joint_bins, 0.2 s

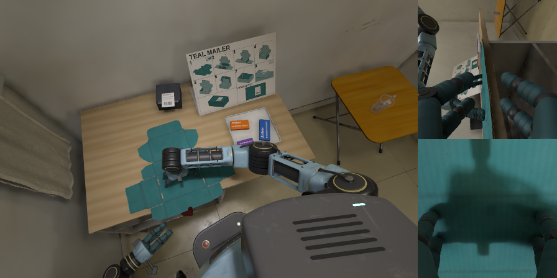R joints 48 -3 -71 69 44 -91 163, 428 75 814, 1 0 -100, -14 -99 0, 112, tips 19 -67 131, 19 67 131, -19 67 131, -19 -68 130. L joints -30 15 20 88 106 -94 -115, 262 218 810, 26 -96 -10, -3 10 -99, 32, tips 19 24 131, 19 -24 131, -19 -24 131, -19 24 131. Torso joints 735. Base. Camera 152 75 1701, 38 -20 -90, -48 -87 -1

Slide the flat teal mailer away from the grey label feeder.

122 145 126 154 129 123 123 255 128 128 128 128 128 128 128 128 128 128 129 128 128 125 125 130 126 131 129 74 128 128 128 128 128 128 128 128 128 128 128 128 128 128 128 128
